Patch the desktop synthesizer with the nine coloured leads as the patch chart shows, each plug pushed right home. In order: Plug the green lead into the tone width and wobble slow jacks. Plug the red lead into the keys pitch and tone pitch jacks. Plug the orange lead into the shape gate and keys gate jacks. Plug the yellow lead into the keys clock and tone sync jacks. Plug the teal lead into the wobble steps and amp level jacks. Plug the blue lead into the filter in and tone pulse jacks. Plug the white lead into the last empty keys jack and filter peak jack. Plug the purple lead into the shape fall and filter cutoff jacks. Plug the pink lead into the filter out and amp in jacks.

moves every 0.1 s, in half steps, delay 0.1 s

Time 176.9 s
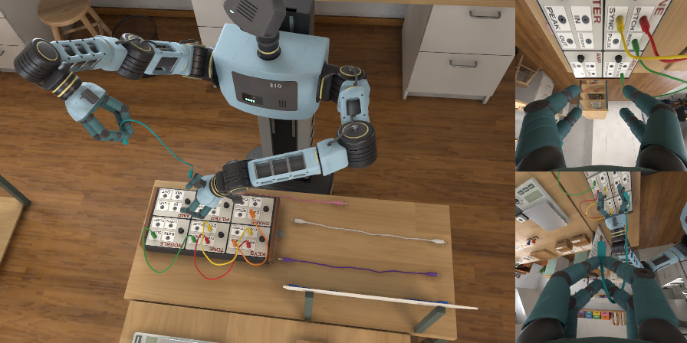C561 R411714395559574468547500588001t519492631i519510631m481506630r481495631e404726462 L433800394434574509487500401057t519537631i519463632m481464631r481536631e544751406

L520490499
L521490500
L514492502500498500500
hold
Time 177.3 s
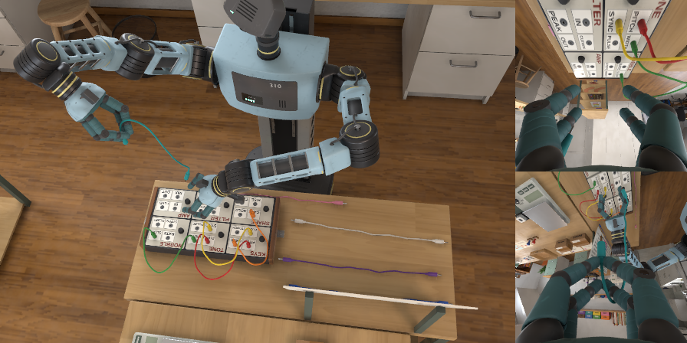C561 R411714395559574468547500588001t519492631i519510631m481506630r481495631e404726462 L435799393434574509487500401057t519537631i519463632m481464631r481536631e547751406

hold
hold
L501500501
hold
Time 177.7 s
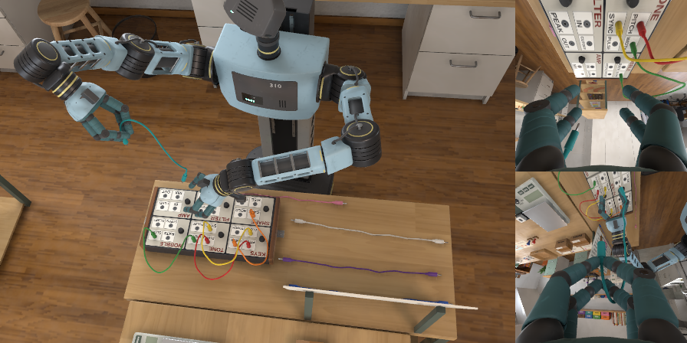C561 R411714395559574468547500588001t519492631i519510631m481506630r481495631e404726462 L436798393434574508488500401057t519537631i519463632m481464631r481536631e547750406

hold
R504500504 L501500501
hold
hold
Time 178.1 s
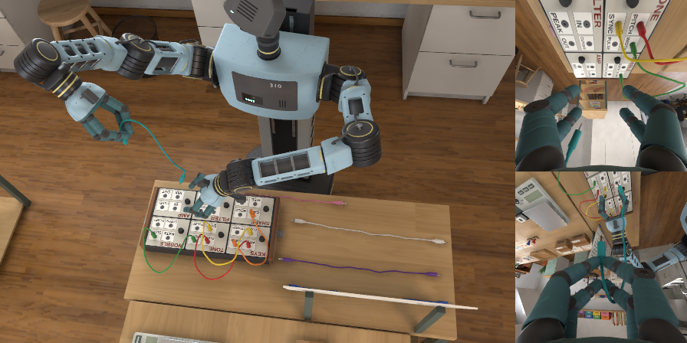C561 R411714395559574468547500588001t519492631i519510631m481506630r481495631e404726462 L436799393434574508488500401057t519537631i519463632m481464631r481536631e546751406

L501500501
hold
hold
R503518503
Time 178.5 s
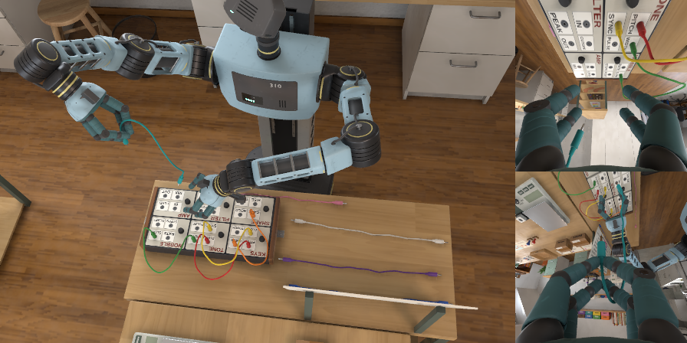C561 R411714395559574468547500588001t519492631i519510631m481506630r481495631e404726462 L435799393434574508488500401057t519537631i519463632m481464631r481536631e546751406

R503538503
R502556504501500499500e418516561
R502564507e423528549
R502560507e435534533
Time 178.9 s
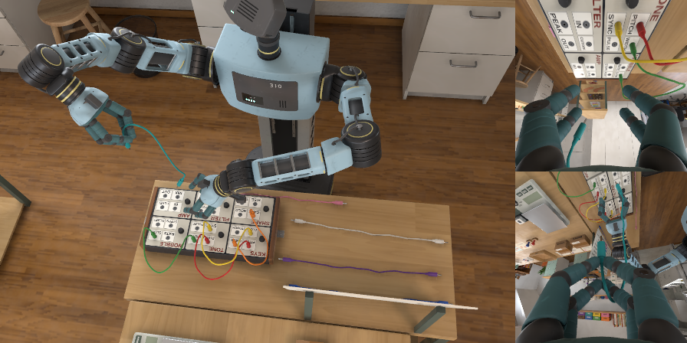C561 R411720394559574469547500588001t519492631i519510631m481506630r481495631e392727471 L435799393434574508488500401057t519537631i519463632m481464631r481536631e546751406

R504550504e450534519
R504532504e468524509
hold
hold
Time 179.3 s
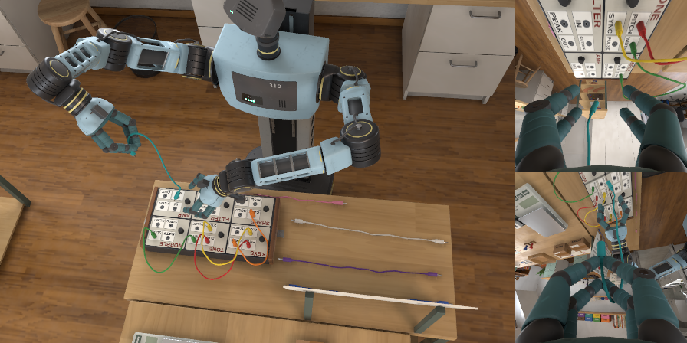C561 R411728395560574469547499588001t519492631i519510631m481506630r481495631e386731474 L435799393434574508488500401057t519537631i519463632m481464631r481536631e546751406

R503500503
hold
hold
hold
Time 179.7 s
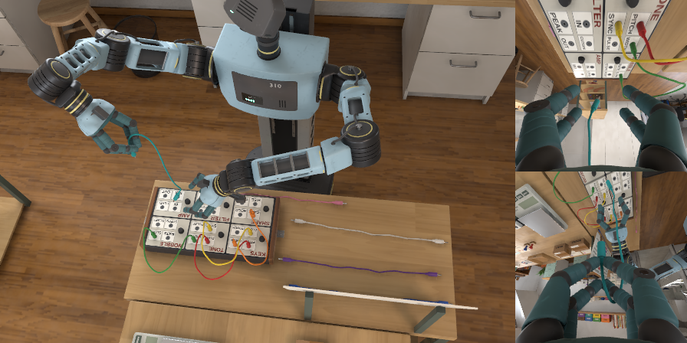C561 R411729395560574469547499588001t519492631i519510631m481506630r481495631e385732474 L435799393434574508488500401057t519537631i519463632m481464631r481536631e546751406

hold
hold
L503494508498494509500t500497499i500503499m500504500r500496500
L502492515497488519500t500488499i500512499m500512500r500488500
L503488524493482529500t500488500i500512500r500488500
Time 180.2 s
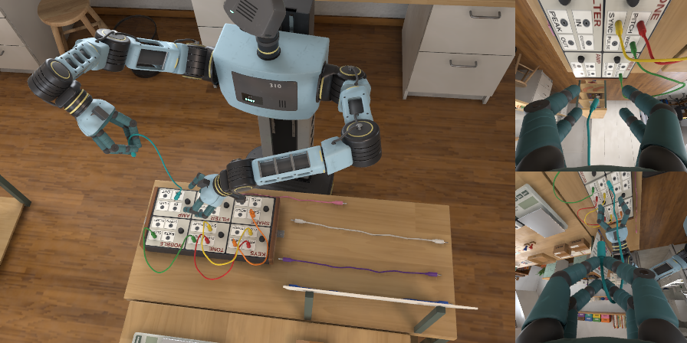C561 R411729395560574469547499588001t519492631i519510631m481506630r481495631e385732474 L435798394431572506490499400050t519533631i519466631m481467631r481532631e548750407

L501484528492478536500t500488500i500512500m500512500r500488500
L499482534490476537500t500499500i500503500m500503500r500497500
L495486541493478537500t500499500i500501500m500501500r500499500
L486486536494482533500t500498500i500503500m500502500r500498500e401338632
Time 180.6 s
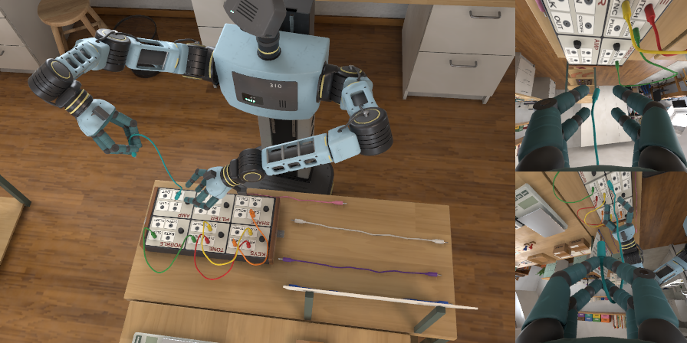C561 R412729395560574469547499588001t519492631i519510631m481506630r481495631e385732474 L434796397419559493503493400032t519524631i519476631m481476631r481523631e552743410

L474486522496484529500t500494499i500508498m500508498r500492498e377372632
L456486503495486520500t500499500i500501500m500501500r500499500e395440583
L443490491t500497499i500505499m500505499r500495499e424492531
L450496490t500501500i500500501m500499500r500500501e453512501
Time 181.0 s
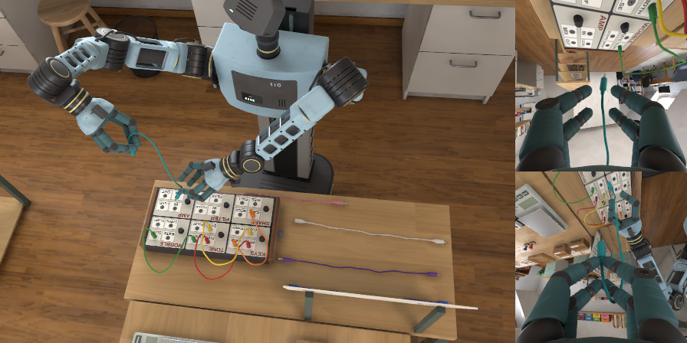C561 R411728395560574469547500588001t519492631i519510631m481506630r481495631e385732474 L428794401412546485512492401025t519521631i519480630m481480630r481520630e535721429

L470498494500498503500t500497499i500505499m500505499r500495499e477514493
Lt500494498i500509497m500509497r500491497e491508495
Lt500501501i500499500m500499501r500502500
Lt500502501i500496501
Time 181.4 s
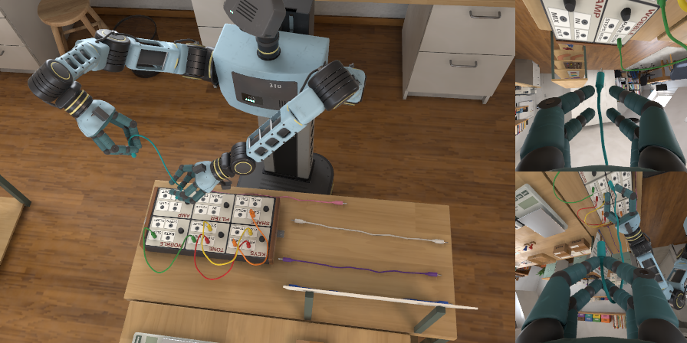C561 R411729395560574469547499588001t519492631i519510631m481506630r481495631e386732474 L423794400412545484514492401015t519517629i519486629m481485629r481514629e529723430

Lt500503502r500506502
hold
L504500501t500496501i500503501m500504501r500497501
L507502504t500495500m500504500r500496500
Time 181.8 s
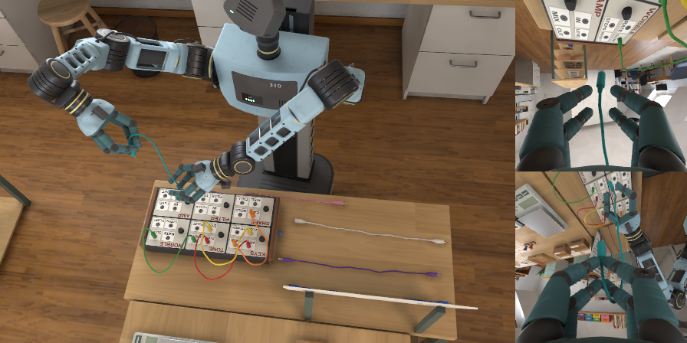C561 R411729395560574469547499588001t519492631i519510631m481506630r481495631e386732474 L423794400412545484514492401022t519519631i519481631m481481631r481519631e529723429

L510502507499498499500t500494500i500504500m500505500r500495500
Lt500494500i500505500m500505500r500495500
Lt500494500i500505500m500505500r500495500
Lt500494500i500505500m500505500r500495500
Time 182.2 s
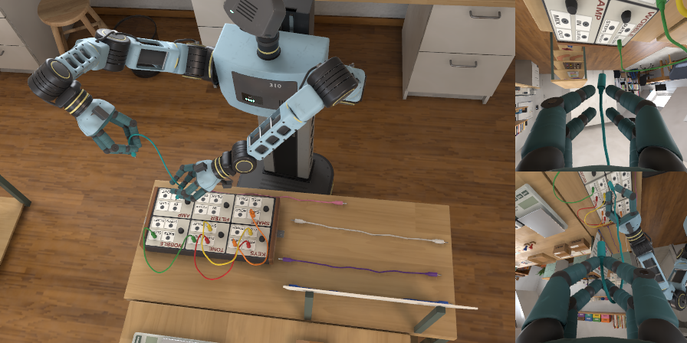C561 R411729395560574469547499588001t519492631i519510631m481506630r481495631e386732474 L424794400412545483514491401009t519512631i519486631m481487631r481513631e529722431

Lt500494500i500505500m500505500r500495500
Lt500494500i500505500m500505500r500495500
Lt500499500i500501500m500505500r500495500
Lt500500499i500500499m500505500r500495500
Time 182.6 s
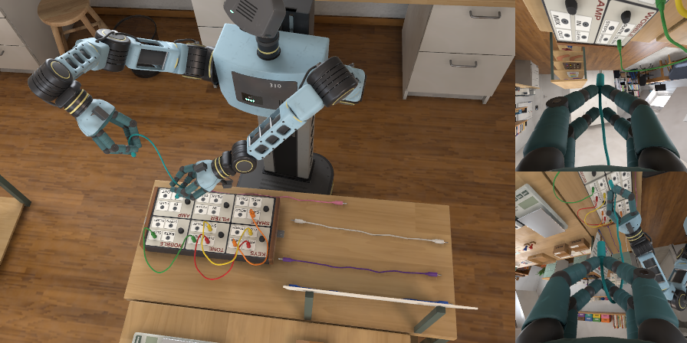C561 R411729395560574469547499588001t519492631i519510631m481506630r481495631e386732474 L424794400412545483515491401003t519507632i519488632m481492631r481508631e529722431

Lm500505500r500495500
Lm500506499r500494499
Lt500499499i500502499m500505499r500495499
Lt500495498i500507497m500507496r500493496
Lm500508496r500492496
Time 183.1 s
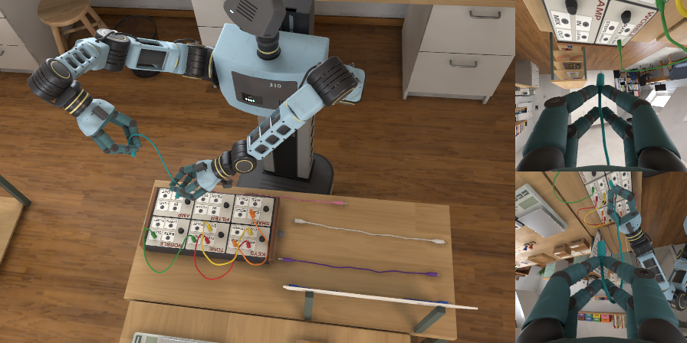C561 R411729395560574469547499588001t519492631i519510631m481506630r481495631e386732474 L424794400412545483514491401004t519508631i519488631m481494632r481506632e529722431

hold
L503498503i500507498
L503498506m500508496
Lr500492496
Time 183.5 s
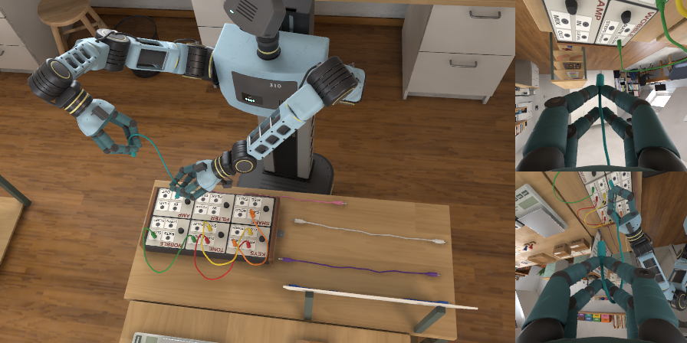C561 R411729395560574469547499588001t519492631i519510631m481506630r481495631e386732474 L424794400412545483514491401002t519507631i519489631m481494632r481506632e529722431

Lt500495498
Li500507497m500509496
Li500508497r500491496
hold
Lm500510496
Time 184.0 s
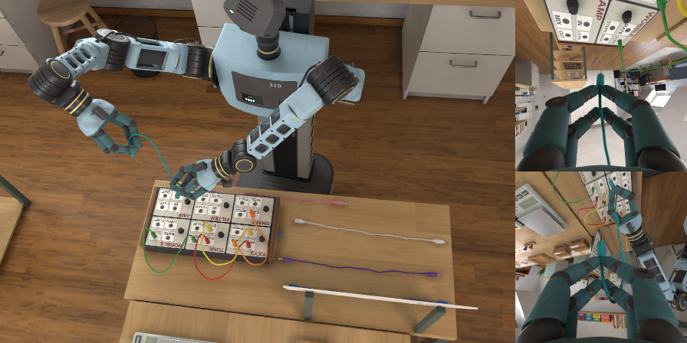C561 R411729395560574469547499588001t519492631i519510631m481506630r481495631e386732474 L424794401412545483514491401001t519507631i519489631m481494632r481506631e529721432

R502516507501502501500 L497502497503498497500
R498540514501506501500e460532523 L490508493507494490500i500509496m500510495r500490495
R494570522501514501500e436556544 L479514484512488481500
R489596530499518501500 L471520479514482472500t500494497
R488616537499522501500 L465524473517478467500i500509496m500511495
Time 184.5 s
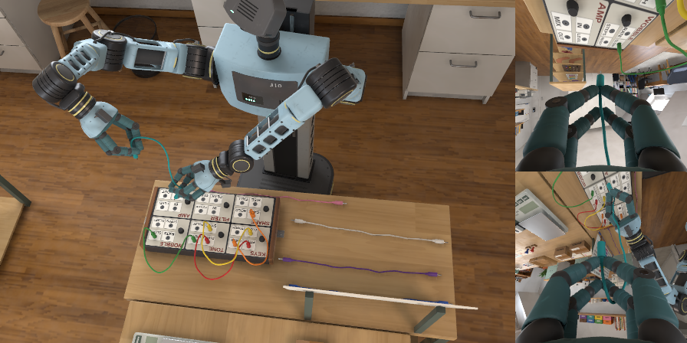C561 R411736397558575467551499586001t519492631i519510631m481506630r481495631e377739480 L422796399416552482518494402001t519507631i519489631m481494631r481506631e526724429

R488628543499524501500 L462526471518476465500r500489495
R489634544500526500500 L460528469520474464500i500510496
R489638542500526500500e459582584 L462528468521474462500t500493497i500511496m500512494r500488494
R489640542500526500500 L459528468521474462500t500492497i500512495m500514493r500487493
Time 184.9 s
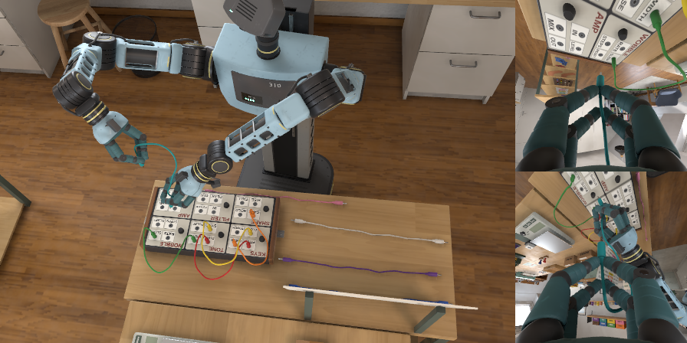C561 R408754402553575459561500579001t519492631i519510631m481506630r481495631e369749491 L416800394429567478529499404001t519507630i519489631m481494631r481506631e521729426

R489638542501526501500 L460530469522476464500i500513495r500486493e423588481
R489632542501524501500 L466540475518478468500e431594481
R490622537501522501500 L476554481513484477500e444594479
R493602531500518500500 L490564488506488487500t500492496e464578480
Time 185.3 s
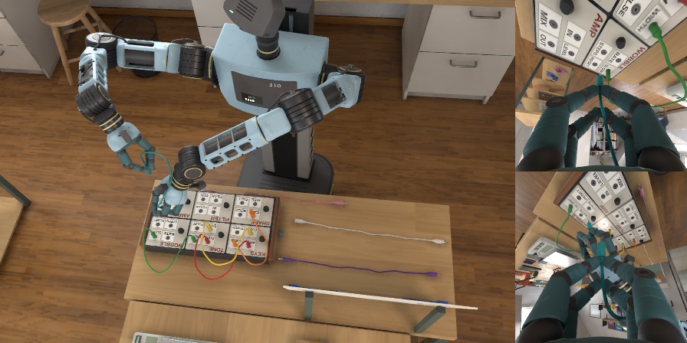C561 R405780409545575451573501568001t519492631i519510631m481506630r481495631e364767507 L409807389450584480543504410000t519506631i519490631m481494631r481505631e507745422

R497580527500514500500 L497564494503494494500e481562483
R499552518501510501500 L501548499e492540488
hold
hold
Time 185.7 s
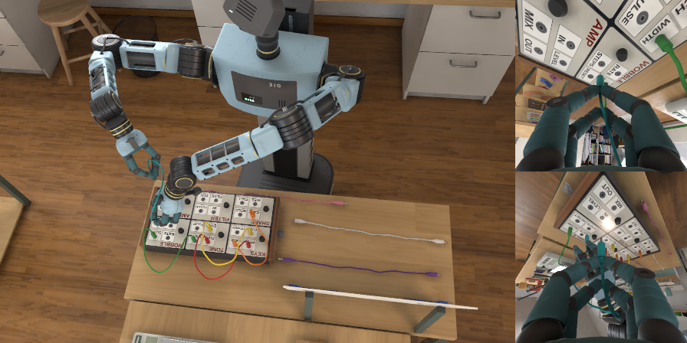C561 R404792412541574447578501562001t519492631i519510631m481506630r481495631e364774512 L408816387454587480546504411000t519506631i519490631m481494631r481505631e505752420

Lt500493497i500512495r500487494
Lt500495498i500508497m500509496r500491496
Lt500497499i500505498m500507497r500493497
L503500503501500499500
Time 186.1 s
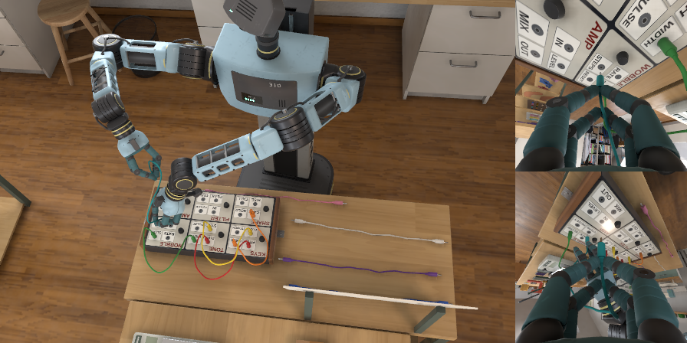C561 R404794413540575447579500561001t519492631i519510631m481506630r481495631e364774513 L408818387454587480546504411000t519506631i519490631m481494631r481506631e505753420

L501502501501500493500
L501504501502500489500
L501504501502500486500e473534508
L501506501502500486500
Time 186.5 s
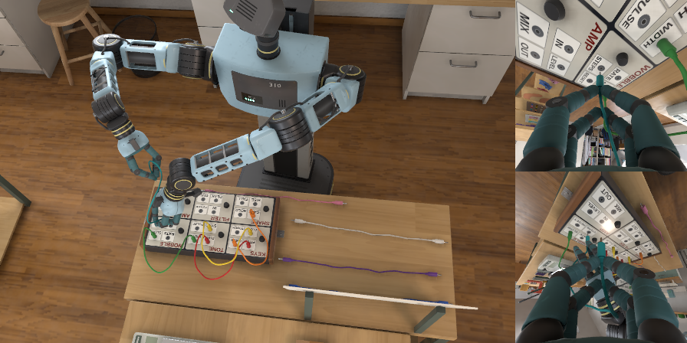C561 R404794413540575448579500561001t519492631i519510631m481506630r481495631e364774513 L408818387457588481546503411001t519507631i519489631m481494632r481506631e503754421

L503510503
L503512503
hold
L503504503
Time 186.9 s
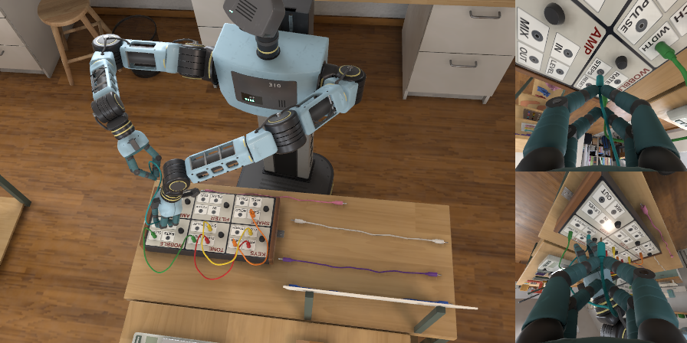C561 R404794413540575448579500561001t519492631i519510631m481506630r481495631e364774512 L408820387463591482546501411001t519507631i519489631m481494632r481506631e501758422

hold
hold
L503508503
L503514503
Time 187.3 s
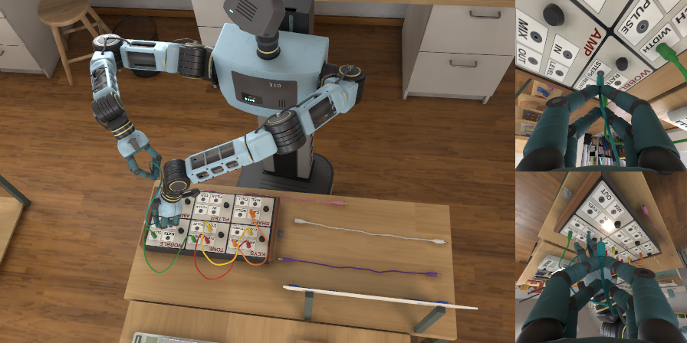C561 R404794413540575448579500561001t519492631i519510631m481506630r481495631e364774512 L408821387463591482546501411001t519507631i519489631m481494632r481506631e501759422

L501520501t500496498i500507497m500508496e497524494
L501524501t500495498i500508497m500509496r500491496e498528493
R501500501 L501526499m500510496e497528494
L503522500e498522496
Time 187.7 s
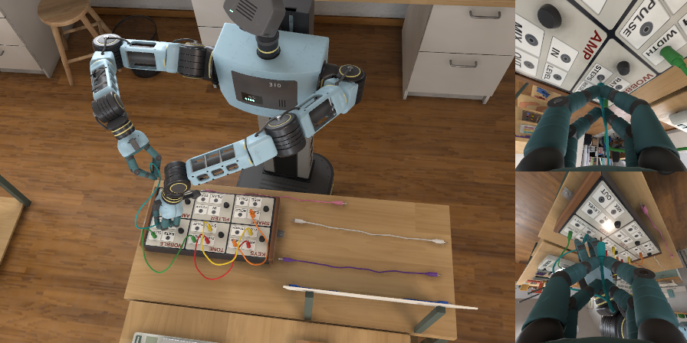C561 R404794412540575448579500561001t519492631i519510631m481506630r481495631e364774512 L408824387463591482546501411000t519505630i519492630m481494631r481506631e501762421

L501514501t500496498i500506497m500511495r500490495
L503506503t500495498i500508497m500512495r500488495
Lt500494497i500509496m500513493r500487494
Lm500514493r500486493
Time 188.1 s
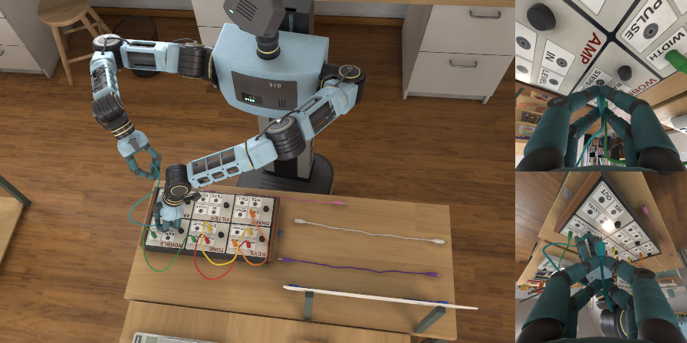C561 R404794413540575448579500561001t519492631i519510631m481506630r481495631e364774513 L407826387463591482546501411000t519505630i519493630m481494632r481506631e500764420

Lt500494497i500509496
Lm500514493
Li500510495
hold
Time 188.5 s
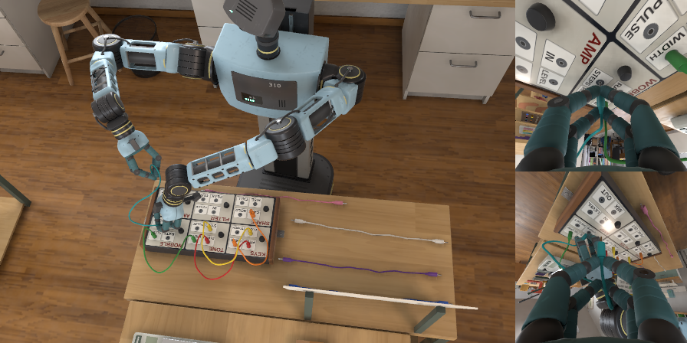C561 R404794413540575448579500561001t519492631i519510631m481506630r481495631e364774513 L407826387463591482546501411000t519504630i519493630m481495631r481506631e501764420

hold
Lt500496498i500507497m500511494r500488494
Lt500505500i500498499m500500497r500500497
Lt500515501i500488501m500487499r500513499
Lt500517501i500484501m500480501r500520501
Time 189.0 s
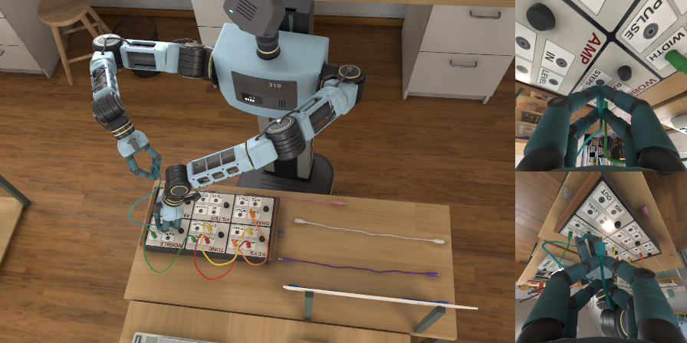C561 R404794413540575448579500561001t519492631i519510631m481506630r481495631e364774513 L407826387463591482546501411000t519507630i519492629m481497629r481503629e501763420

L506492503496500507500t500513501m500483501r500516501
L512486508492500512500m500491501
L517478510487500520500
L523474516484500526500t500501500
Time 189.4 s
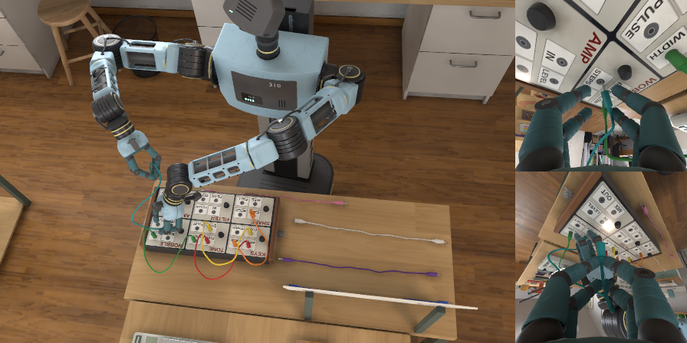C561 R404794413540575448579500561001t519492631i519510631m481506630r481495631e364774513 L408826387460590480546501411028t519522631i519478631m481478631r481522631e503761419

L525472517484500529500
L525474517487500529500
L522478515488500525500e531452501
L518484513491500519500e524466503
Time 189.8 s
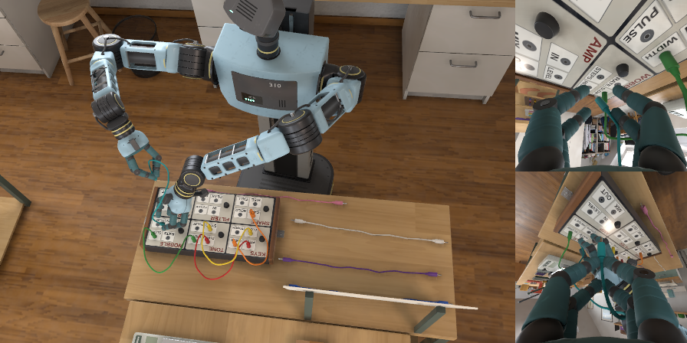C561 R404794413540575448579500561001t519492631i519510631m481506630r481495631e364774513 L411821389447580472547499412030t519523631i519477631m481477631r481523631e511750417

L512490511495502512500
L507494507
hold
hold
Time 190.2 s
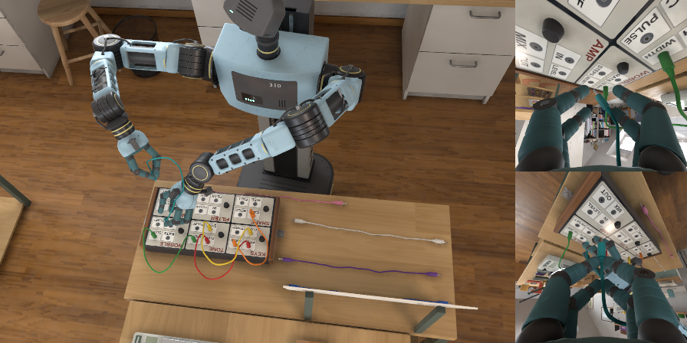C561 R404794413540575448579500561001t519492631i519510631m481506630r481495631e364774513 L412819391441574469546500411030t519523631i519477631m481477631r481523631e514746417

hold
hold
hold
hold
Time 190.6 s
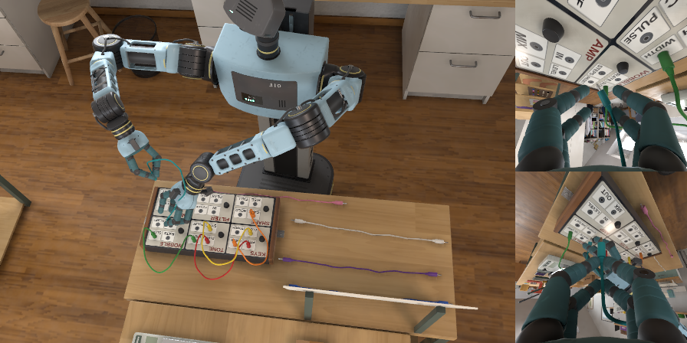C561 R404794413540575448579500561001t519492631i519510631m481506630r481495631e364774513 L412819391441574469546500411030t519523631i519477631m481477631r481523631e514746417

hold
hold
hold
R501474501 Lt500508500i500492500m500492500r500508500
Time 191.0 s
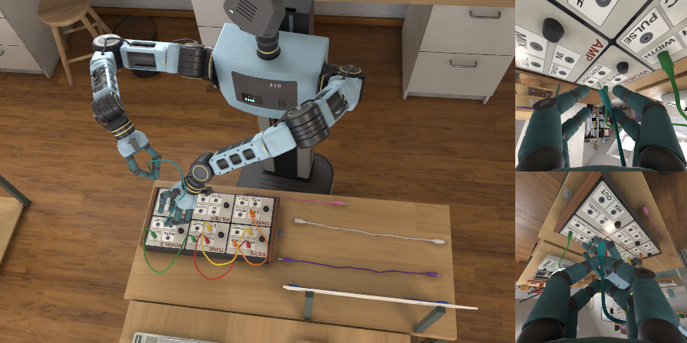C561 R404794413540575448579500561001t519492631i519510631m481506630r481495631e364774513 L412819391441574469546500411030t519523631i519477631m481477631r481523631e514746417

R501446501 L503496503
R503412503 L510482507m500493500
R504388501 L519462509
R506370503 L529434516
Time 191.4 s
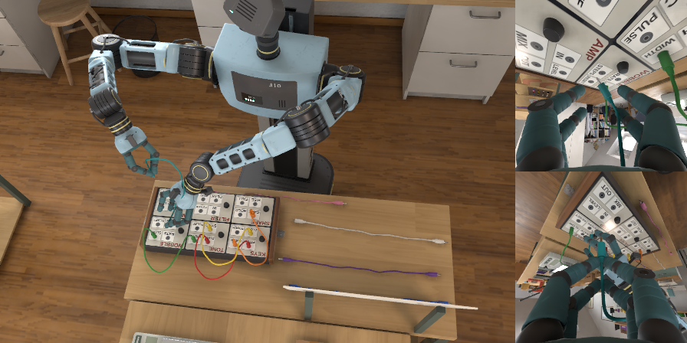C561 R403787413540575448579500561001t519492631i519510631m481506630r481495631e364772511 L413819391441574469546500411044t519530631i519470631m481471631r481530631e515745417

R506360503 L539414519
R506354503e510428463 L546402523500506500500
R506354503e515422462 L549400526500512500500
R508354500e522416461 L549410523500524500500
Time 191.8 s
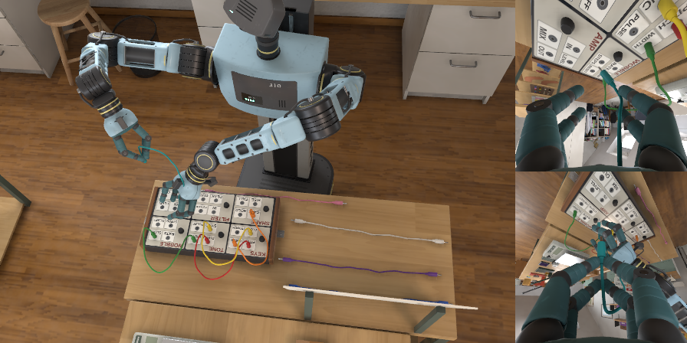C561 R404762413540575448579500561001t519492631i519510631m481506630r481495631e365759504 L419804394440574470545500411046t519531631i519469631m481469631r481531631e525736418

R513354498499498499500e528416458 L546422520500532500500
R517354496e535414453 L543436518500540500500
R522354496499496499500e543412453 L543442515500546500500
R525356496e551412449 L543446515500548500500
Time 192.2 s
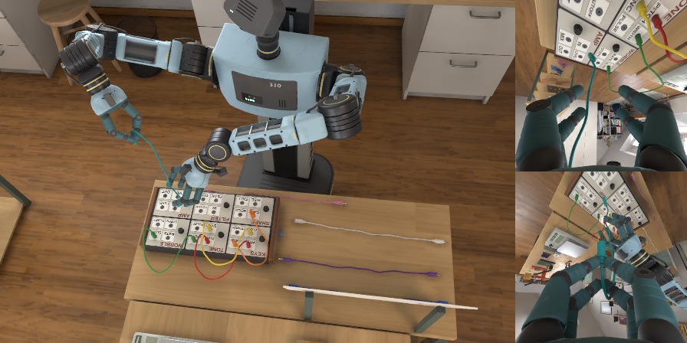C561 R405738412541575448578500562001t519492631i519510631m481506630r481495631e370745496 L426792397436574480529499404046t519531631i519469631m481469631r481531631e538738414

R531360496497496500500e561412448 L540446515500550500500
R543376491497494500500e567420447 L539450514500546500500
R555398488497492500500 L536454514500542500500
R559428486499492499500 L530464511501536501500
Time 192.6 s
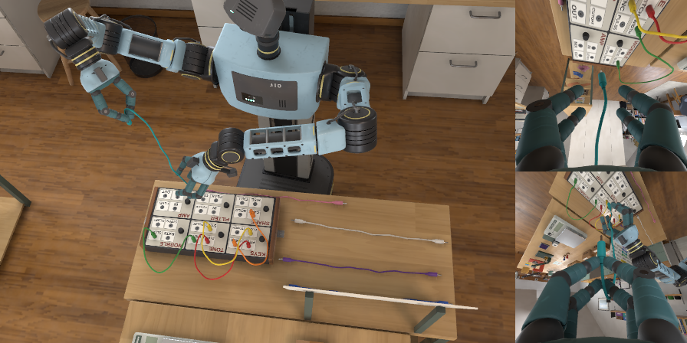C561 R410716411543575449576500565001t519492631i519510631m481506630r481495631e381731488 L432783400433574497503499400046t519531631i519469631m481469631r481531631e546744409

R553452486499492499500 L523472507501528501500
R538474491 L514482505
R521488495 L507490504500508500500
hold
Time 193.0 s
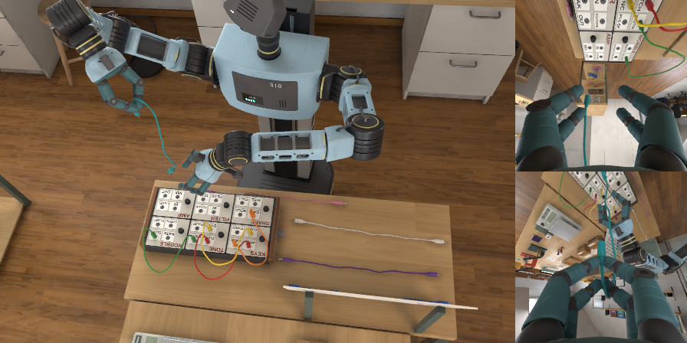C561 R418708409545575451574500568001t519492631i519510631m481506630r481495631e386727484 L435779401433574508488499401046t519531631i519469631m481469631r481531631e548747408

hold
hold
hold
hold
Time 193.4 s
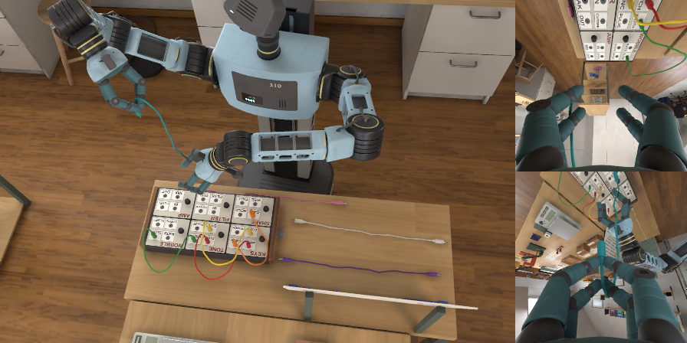C561 R418708409546574451574500568001t519492631i519510631m481506630r481495631e386727484 L435779401433574508487499401046t519531631i519469631m481469631r481531631e548747408

hold
L501500501
hold
hold
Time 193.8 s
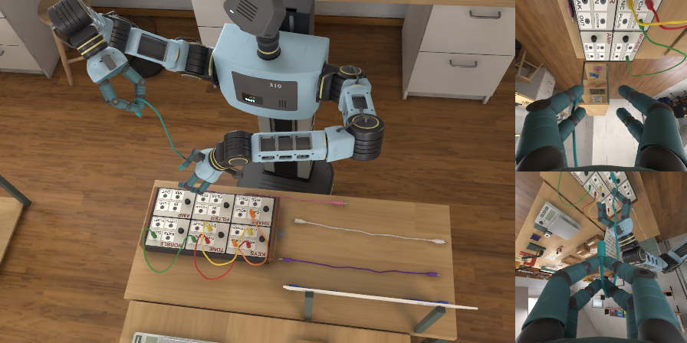C561 R418708409546574451574500568001t519492631i519510631m481506630r481495631e386727484 L435779401433574508487499401046t519531631i519469631m481469631r481531631e547747408

hold
hold
hold
hold
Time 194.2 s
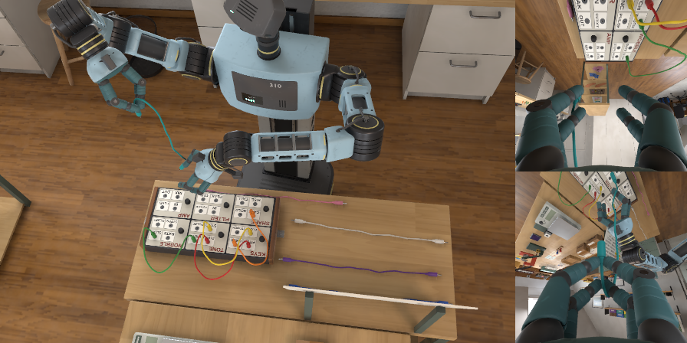C561 R418708409546574451574500568001t519492631i519510631m481506630r481495631e386727484 L435779401433574508487499401046t519531631i519469631m481469631r481531631e547747408

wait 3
L507502522
L509504543
L511504556501500499500
L510502555
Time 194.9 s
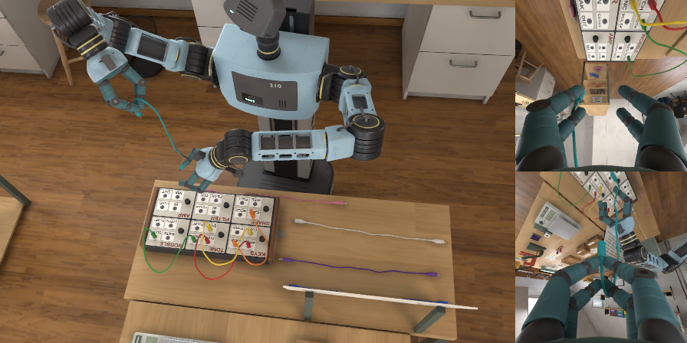C561 R418708409546574451574500568001t519492631i519510631m481506630r481495631e386727484 L436779404433574508488499401046t519531631i519469631m481469631r481531631e548746408

L508502539
hold
hold
hold
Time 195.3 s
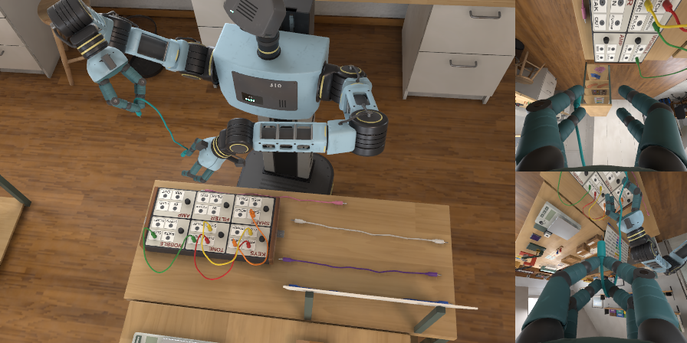C561 R418708409546574451574500568001t519492631i519510631m481506630r481495631e386727484 L437780411434575508488500401046t519531631i519469631m481469631r481531631e550744409

hold
hold
hold
hold
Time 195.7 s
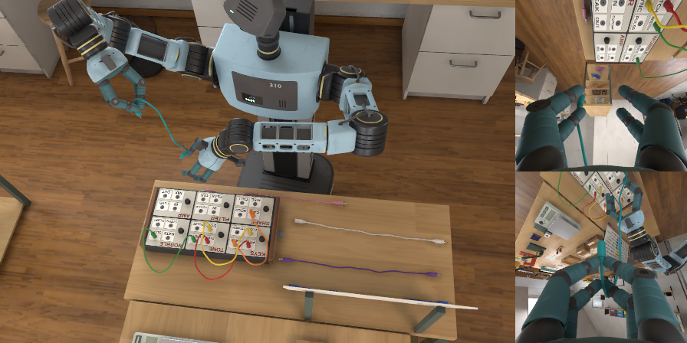C561 R418708409546574451574500568001t519492631i519510631m481506630r481495631e386727484 L437780411434575508487500401046t519531631i519469631m481469631r481531631e550744409

hold
hold
L510496507500500508500t500489500i500511500m500511500r500489500
L515494513501500517500t500497500i500504500m500505499r500495500
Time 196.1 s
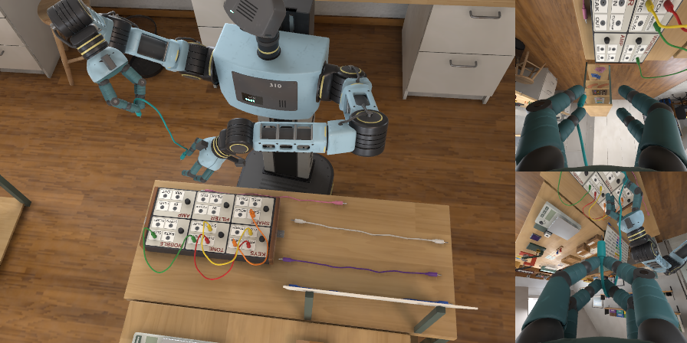C561 R418708409546574451574500568001t519492631i519510631m481506630r481495631e386727484 L437780411434574509487500401045t519531631i519469631m481469631r481531631e550744409

L518490525501502528500t500497500i500503500m500504500
L516486533502502534500t500495500i500504500m500505500r500495500
L513484539503502541500t500495500
L508484542503502541500t500495500
